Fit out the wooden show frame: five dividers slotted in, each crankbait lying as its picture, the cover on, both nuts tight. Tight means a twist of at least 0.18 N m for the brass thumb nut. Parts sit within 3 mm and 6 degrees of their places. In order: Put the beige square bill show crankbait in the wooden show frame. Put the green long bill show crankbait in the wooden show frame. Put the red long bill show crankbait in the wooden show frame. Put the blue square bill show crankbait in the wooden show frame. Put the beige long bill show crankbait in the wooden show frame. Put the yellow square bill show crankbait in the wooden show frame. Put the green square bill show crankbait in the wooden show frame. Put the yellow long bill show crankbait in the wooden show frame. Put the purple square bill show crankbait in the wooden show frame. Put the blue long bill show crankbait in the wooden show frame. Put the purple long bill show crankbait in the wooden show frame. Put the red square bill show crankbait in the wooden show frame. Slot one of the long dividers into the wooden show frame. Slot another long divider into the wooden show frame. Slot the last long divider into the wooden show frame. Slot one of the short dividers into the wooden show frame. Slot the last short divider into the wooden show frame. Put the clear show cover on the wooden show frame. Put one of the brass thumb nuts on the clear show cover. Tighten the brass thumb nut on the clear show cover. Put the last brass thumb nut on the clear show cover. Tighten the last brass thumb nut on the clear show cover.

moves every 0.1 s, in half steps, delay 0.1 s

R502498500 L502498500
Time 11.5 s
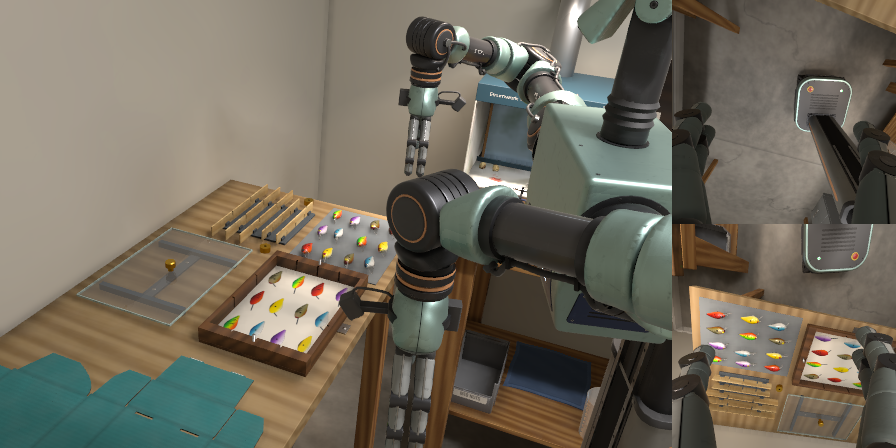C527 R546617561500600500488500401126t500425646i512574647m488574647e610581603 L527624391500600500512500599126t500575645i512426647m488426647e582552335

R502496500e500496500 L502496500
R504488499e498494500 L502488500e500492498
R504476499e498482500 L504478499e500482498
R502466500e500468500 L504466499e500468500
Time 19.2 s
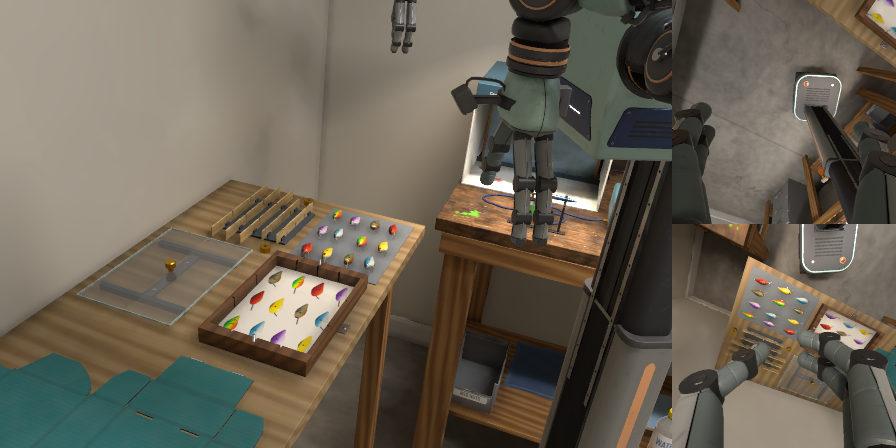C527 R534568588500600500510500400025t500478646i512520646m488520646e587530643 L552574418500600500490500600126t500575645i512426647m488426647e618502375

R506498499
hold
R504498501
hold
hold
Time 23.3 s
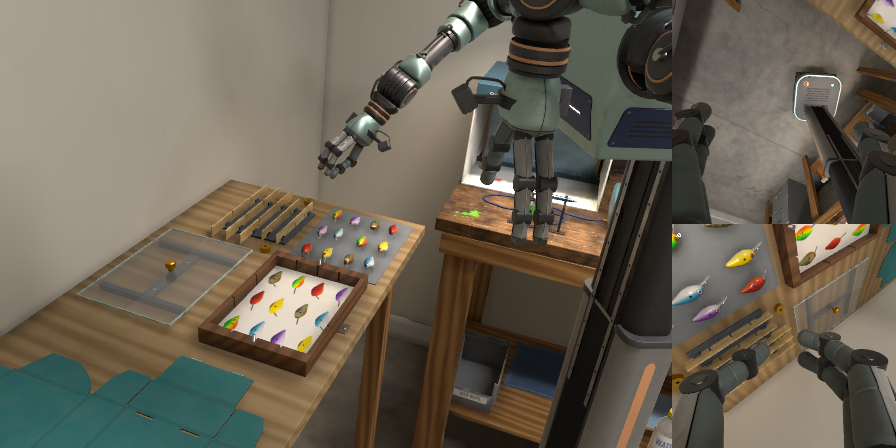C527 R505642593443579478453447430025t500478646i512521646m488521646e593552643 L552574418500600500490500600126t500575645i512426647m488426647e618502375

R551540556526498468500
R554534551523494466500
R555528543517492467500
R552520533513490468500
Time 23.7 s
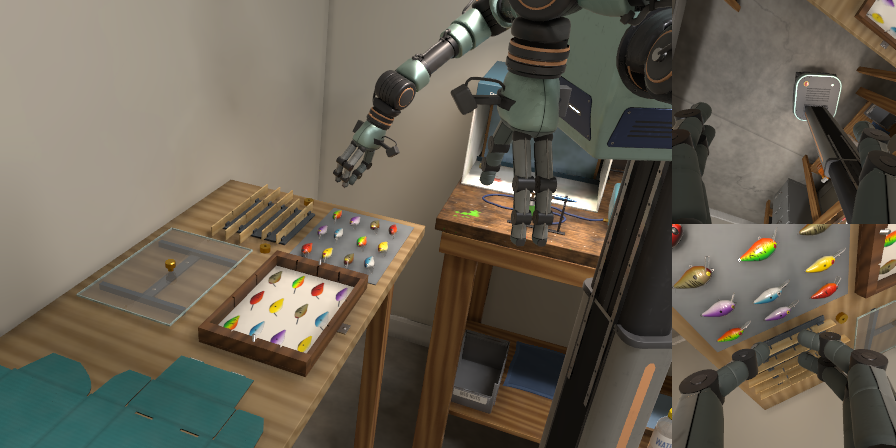C527 R516653606464593494444474422025t500478646i512521646m488521646e596556643 L552574418500600500490500600126t500575645i512426647m488426647e618502375

R549514526508490472500
R546512521507490474500
R542508515503490477500
R537506510502492481500
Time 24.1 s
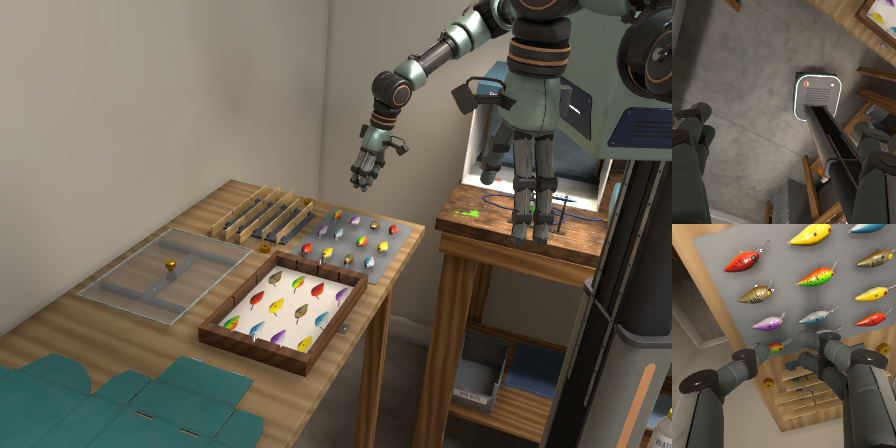C527 R527657613485599500446492416025t500478646i512521646m488521646e597558642 L552574418500600500490500600126t500575645i512426647m488426647e618502375

R530502508500492484500
R523502503499494488500
R517500502500496492500
R513498501
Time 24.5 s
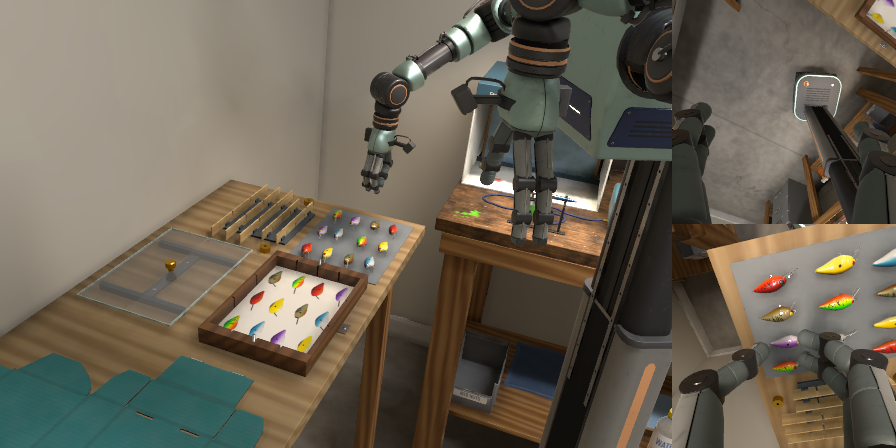C527 R533658614498600500450499413025t500478646i512521646m488521646e597559642 L552574418500600500490500600126t500575645i512426647m488426647e618502375

R506498501500500498500
hold
R502498500
hold
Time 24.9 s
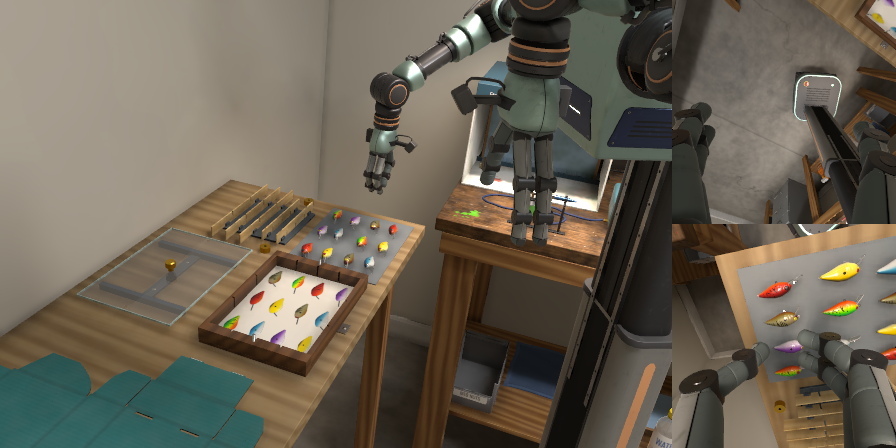C527 R534658615500600500451500413025t500478646i512521646m488521646e597559642 L552574418500600500490500600126t500575645i512426647m488426647e618502375

hold
R502502500500490500500
R502506500500478500500
R502514500500460500500
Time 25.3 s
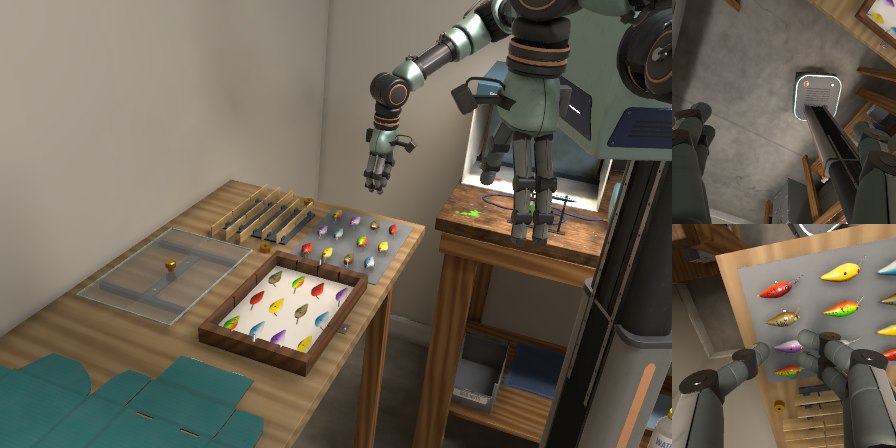C527 R534659615500600500454500411025t500478646i512521646m488521646e598560642 L552574418500600500490500600126t500575645i512426647m488426647e618502375

R502520500500444502500
R504528499500426502500
R502534500502412500500
R502538500502404500500
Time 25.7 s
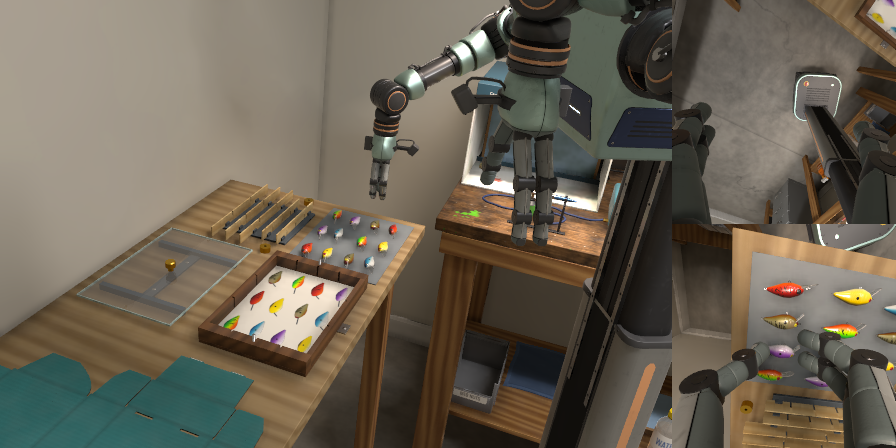C527 R535663615500600500492500400025t500478646i512521646m488521646e603570638 L552574418500600500490500600126t500575645i512426647m488426647e618502375

R502538500500402500500
R502538500500402502500
R502534498500406502500
R502530500500418500500
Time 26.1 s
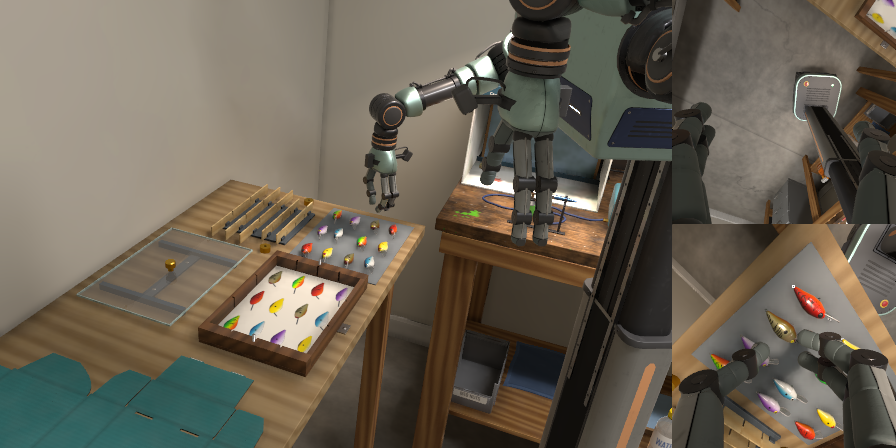C527 R534672615500600500559500419025t500478646i512521646m488521646e607584630 L552574418500600500490500600126t500575645i512426647m488426647e618502375

R502524500500430500500
R502516500500450502500
R502510500500468502500
R502504500500486500500
